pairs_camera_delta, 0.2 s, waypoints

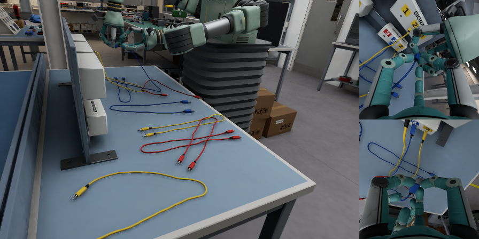R -303 -328 1026, -18 89 42, -29 -46 84, 12, tips 0 -18 132, 10 6 131, -10 7 131. L -251 -347 1024, -95 23 -20, -11 -88 -46, 26, tips 0 21 147, 18 -11 147, -18 -10 147. Base. Camera 384, 8 -89 -46

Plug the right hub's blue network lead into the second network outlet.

R: position x=-1 y=+0 z=+0 grip=-12 thumb thumb_x=+0 thumb_y=+11 thumb_z=-8 index index_x=+0 index_y=-7 index_z=-2 middle middle_x=+0 middle_y=-8 middle_z=-3 | L: position x=-16 y=+10 z=+2 rotation rx=+0.0 ry=+0.7 rz=-0.5 grip=+1 thumb thumb_x=+0 thumb_y=+0 thumb_z=+0 index index_x=+0 index_y=+0 index_z=+0 middle middle_x=+0 middle_y=+0 middle_z=+0 | base forward=+0 left=+0 turn_left=+0.0
